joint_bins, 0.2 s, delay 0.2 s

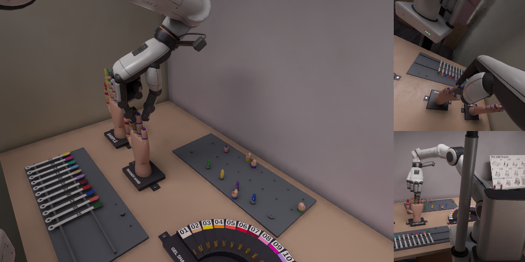R joints -36 47 61 -24 132 168, 473 387 217, -6 1 -100, -100 2 6, 2, tips 22 50 177, 22 82 178, 10 64 89, -14 61 80, -31 59 72. Torso joints 519. Base. Camera 372 -213 548, 34 77 -54, 92 -40 2

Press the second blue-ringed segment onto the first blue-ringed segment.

128 128 128 128 128 128 12 128 126 127 128 131 128 128 128 128 128 128 128 128 128 128 128 128 128 128
